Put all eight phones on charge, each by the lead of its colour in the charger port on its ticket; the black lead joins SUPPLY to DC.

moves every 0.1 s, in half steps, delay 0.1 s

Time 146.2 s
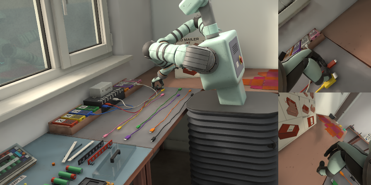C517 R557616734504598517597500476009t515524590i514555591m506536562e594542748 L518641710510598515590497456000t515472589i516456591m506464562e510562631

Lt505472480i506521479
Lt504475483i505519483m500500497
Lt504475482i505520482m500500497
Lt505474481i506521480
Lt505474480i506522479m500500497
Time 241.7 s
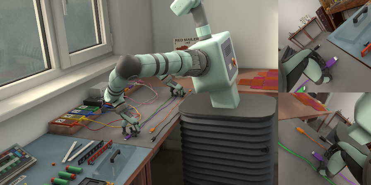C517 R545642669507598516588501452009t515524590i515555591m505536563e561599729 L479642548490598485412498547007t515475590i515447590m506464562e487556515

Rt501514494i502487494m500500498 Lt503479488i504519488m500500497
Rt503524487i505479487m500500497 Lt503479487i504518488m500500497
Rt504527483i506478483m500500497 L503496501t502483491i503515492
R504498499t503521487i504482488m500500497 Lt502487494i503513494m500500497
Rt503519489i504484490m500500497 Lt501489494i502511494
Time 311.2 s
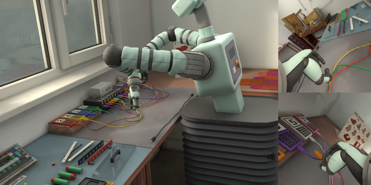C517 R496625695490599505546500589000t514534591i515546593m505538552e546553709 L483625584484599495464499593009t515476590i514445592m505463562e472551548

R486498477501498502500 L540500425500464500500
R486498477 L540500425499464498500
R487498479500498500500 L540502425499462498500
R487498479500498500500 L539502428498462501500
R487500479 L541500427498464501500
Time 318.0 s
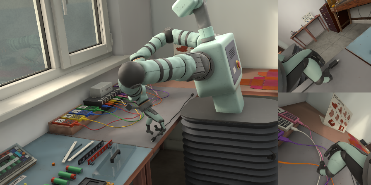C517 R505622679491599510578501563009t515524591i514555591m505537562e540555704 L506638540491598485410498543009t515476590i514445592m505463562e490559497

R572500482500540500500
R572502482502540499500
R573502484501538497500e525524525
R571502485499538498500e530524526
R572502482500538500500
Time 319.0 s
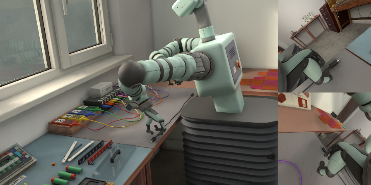C517 R544624669500599516600501496009t515524591i514555591m505537562e558573719 L506638540491598485410498543009t515476590i514445592m505463562e490559497

R570506483500538500500
R571510485501536497500
R564524485501534497500e558554510
R552538487500530500500e557552506
R532546494500516500500e539536502
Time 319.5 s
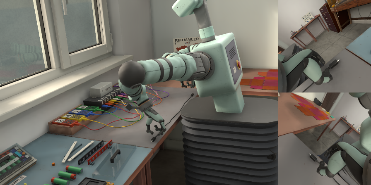C517 R562629665505598517593502463009t515524591i514555591m505537562e574587724 L507638540491598485410498543009t515476590i514445592m505463562e490559497

R512544498
R502528499
R500512500
hold
R502498499
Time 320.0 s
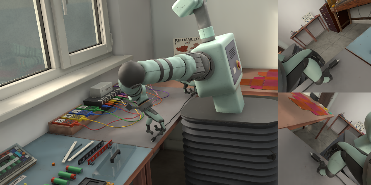C517 R564638664506598516591501459009t515524591i514555591m505537562e580593723 L506638540491598485410498543009t515476590i514445592m505463562e490559497

hold
hold
hold
hold
R501498497
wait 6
R500508500500502500500 L499508498
R498520501 L499518498499498498500
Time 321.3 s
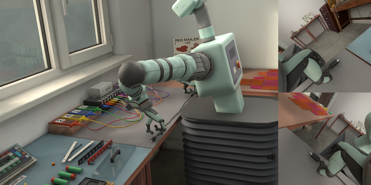C517 R564638664506598516591501459009t515524591i514555591m505537562e579594723 L506638540491598485410498543009t515476590i514445592m505463562e490559497

R498520501 L500518500
R500514500 L500514500
R502508499 L502508499
hold
Rt500502499i500497499
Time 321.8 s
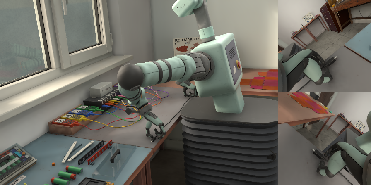C517 R564642664506598516591501458009t515524590i515555591m505537562e580595723 L506642540492598485409499542009t515476590i515445591m505463562e489561498

Rt500507498i501494498m500500498
Rt501513495i502489495m500500497 Lt499498501i500502501
Rt502521490i504482490 Lt499496501i500504501
Rt504525484i505479484m500500497
Rt503520488i504483489m500500497 Li501505500
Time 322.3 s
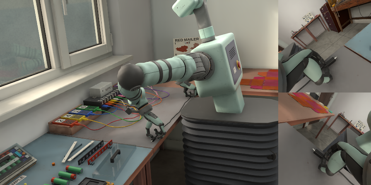C517 R564643664506598516591501458000t516533587i516546587m505537559e580596723 L506642540492598485409499542009t515476590i515446591m505463562e489561498

Rt502516491i503485492 Lt500497500i501505500
Rt502513493i503487494m500500497 Li501505500
Rt501511494i502488494 Lt499502500i500505500
Rt502513493i503486493m500500498 Li500504500
Rt502516490i503483490m500500498 Li500504500
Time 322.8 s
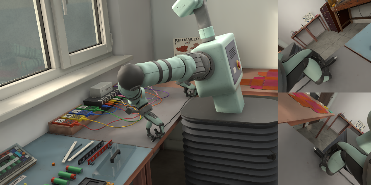C517 R564642664506598516591501458000t515535588i516547589m505537555e580595723 L506642540492598485409499542003t515473590i516452591m505463562e489561498

Rt503519487i504481487 Lt500502501i501504501
Rt503517488i504483488m500501499 Lt501496499i501504498
Rt502515491i503485491m500501500 Lt502483492i503514490m500500498
Rt501512493i502488493m500500501 Lt503473483i505521480m500500497
Rt501509495i502490495m500500502 Lt504473481i505522479
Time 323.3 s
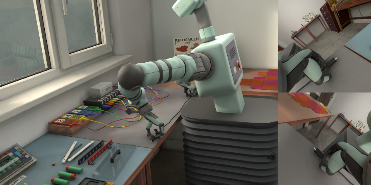C517 R564642664506598516591501458000t515535589i516546590m505537553e580595723 L506642540492598485409499542000t515472589i517458590m506463562e489562498

Rt500507497i501492497m500500503 Lm500500497
Rt500504498i500495498m500500503 Lt504476484i505521482m500500497
Rt500502499i501497499m500500503 Lt504477485i505520483
Lt504479487i504519485m500500497
Lt504480488i504518486
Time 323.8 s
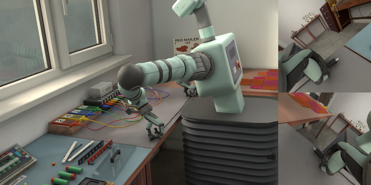C517 R564642664506598516591501458000t515534590i516546591m505537557e580595723 L506642540492598485409499542000t514469589i517459590m506463557e489562498

Rt500504498i500495498m500500501 Lt503483490i503516488m500500498
R501500502 L500500500t503485492i503514490
R501498502t501506498i501494498 L500498500t502488494i502511493m500500501
R500494500t501506497i501494497 L500494500500502500500t502490496i502509495
R499486498500496500500t501507497i502493497 L501486502500504500500t501493498i501506497m500500502
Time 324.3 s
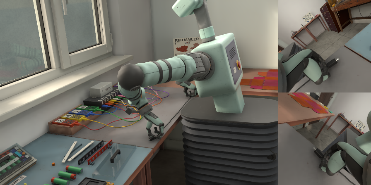C517 R564642664506598516591501458000t515533590i516546591m505537558e580595723 L506642540492598485409499542000t514469590i516459591m506463555e489561498

R498458494500488500500t501506497i501494497 L503458509500512500500t502496499i501504498m500500502
R494434494500478500500t500503498i500497498 L504432518500522500500m500500502
R483440506499470498500t500504498i499496498 L494434538500532500500t502495498
R469456521497464499500 L481450561500536500500m500500501
R459474535498462501500 L469466578501536497500
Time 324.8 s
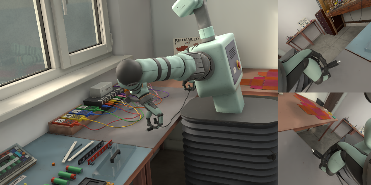C517 R561631664504598517596501473000t515533590i516546591m505537558e572588723 L505630545489598486417499556000t514470591i518458592m506463558e487557501

R454488545500464500500 L463476584501538497500m500500501
R455492547500464500500 L463482584502538499500
R457492546498462501500 L465482584502536499500
R456492544498462501500 L465482584502536499500
R454492545500462500500 L463482584502538499500
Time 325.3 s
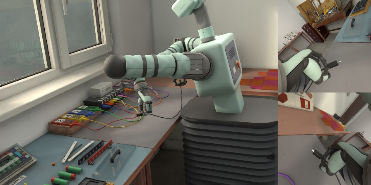C517 R548627676498599515600500508000t515533590i516546592m505537558e565571723 L495624567487599491442500581000t514470591i518458592m506463559e474556527

R454490545500462500500m500500501 L461482585502538499500m500500501
R454490545498464501500 L461482585502536499500
R454492545498464501500 L461482585502536499500
R454492545500462500500 L463482584502538499500
R454492545500462500500 L463482584502538499500
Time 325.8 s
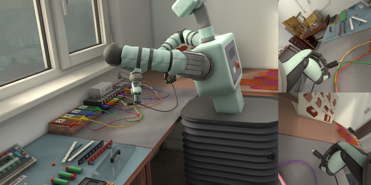C517 R535626689494599512591500542000t515533590i516546592m505537559e563558721 L484620592487599496474500596000t514470591i518458592m506463560e473549552

R453492543500462500500 L460482583502538499500
R453490543500462500500 L459480584502538499500
R453490543500462500500 L460480583503536501500
R453492543500462500500 L460482583503536501500
R453494543500464500500e503500501 L460484581502538499500
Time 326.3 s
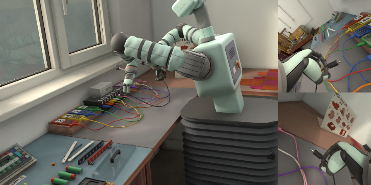C517 R521624702492599509570500572000t515533590i516546592m505537559e562550719 L474615616488599501509500600000t514470591i518458592m506463560e479542573

R456494538500468500500 L457494574500534500500
R464496531500474500500 L457506561500526500500
R474500517500486500500 L464514537503514501500
R485502505501496502500 L472520516
R493500498 L482516502
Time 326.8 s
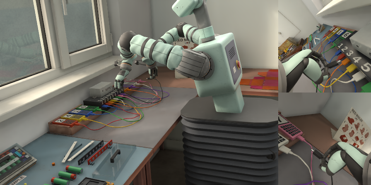C517 R510624712491599506549500587000t515533590i516546592m505537559e562550719 L463616635490599503534501594000t514470591i518458592m506463560e486544588

R497498499 L493508498
hold
hold
Lm500500499
hold
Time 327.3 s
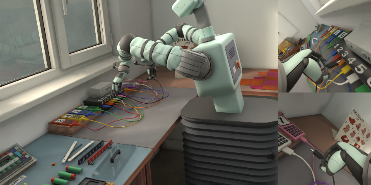C517 R509624713490599506549500587000t515533590i516546592m505537559e562550719 L460618636489599504534500594000t514470591i518458592m506463560e486547589

hold
hold
L501498496
R503496495 L500498494
hold
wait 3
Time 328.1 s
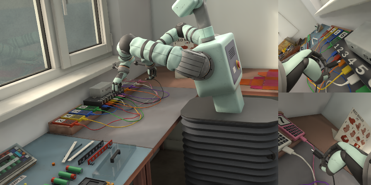C517 R509624712490599506549500587000t515533590i516546592m505537559e562550719 L460618635489599504534500594000t514470591i518458592m506463559e486547589

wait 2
L503496497499488498500
L503494497499476498500
L502494499501472497500
L502494499501474497500
L503494497499484498500
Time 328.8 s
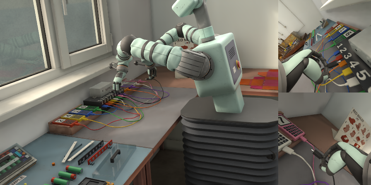C517 R509624712490599506549500587000t515533590i516546592m505537559e562550719 L461618635490600502518500598000t514470591i518458592m506463559e487548591

hold
hold
hold
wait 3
L491498503500498500500
L477498508500496500500
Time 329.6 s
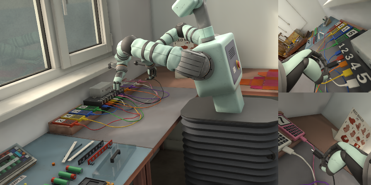C517 R509624712490599506549500587000t515533590i516546592m505537559e562550719 L460618636491600501513500599000t514470591i518458592m506463559e488549592

L473498509501496502500
L473496509501496502500
L473496509500496500500
L475498508
L485498505501498502500
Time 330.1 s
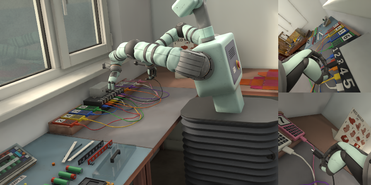C517 R509624712490599506549500587000t515533590i516546592m505537559e562550719 L453618639491600500509500600000t514470591i518458592m506463559e491554598

L492496501
L496496499m500500501
L497498497
L499498496
hold
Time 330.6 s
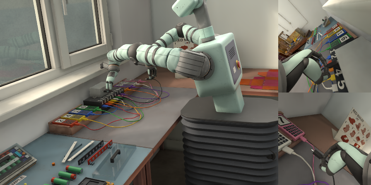C517 R509624712490599506549500587000t515533590i516546592m505537559e562550719 L450618640491600501508500600000t514470591i518458592m506463560e494559602

R499498498 Lm500500499
hold
hold
L494496496
L491496497m500500501
L489498499t502494497
